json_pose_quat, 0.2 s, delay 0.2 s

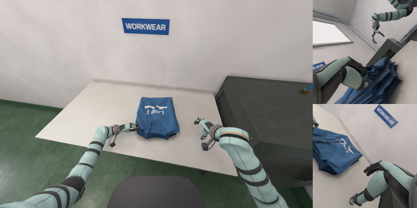R 358 -221 204, 17 2 -98, 97 14 18, 70, tips 13 -2 104, 18 80 105, 4 80 105. L 441 124 75, 24 -73 -64, -20 61 -76, 4, tips 13 -32 103, 18 -49 105, 3 -49 105. Base. Head 0 45. Camera 89 0 688, 69 0 -73, 0 -100 0
{"right": {"position": [0.358, -0.221, 0.204], "rotation": [0.059, 0.652, 0.753, 0.066], "gripper": 0.070, "thumb": [0.013, -0.002, 0.104], "index": [0.018, 0.080, 0.105], "middle": [0.004, 0.080, 0.105]}, "left": {"position": [0.441, 0.124, 0.075], "rotation": [0.067, -0.141, 0.896, -0.416], "gripper": 0.004, "thumb": [0.013, -0.032, 0.103], "index": [0.018, -0.049, 0.105], "middle": [0.003, -0.049, 0.105]}, "base": [0.000, 0.000, 0.000], "head": [-0.002, 0.784]}

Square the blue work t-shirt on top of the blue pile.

{"left": {"position": [0.434, 0.143, 0.076], "gripper": 0.005, "index": [0.018, -0.049, 0.106]}, "head": [-0.002, 0.782]}
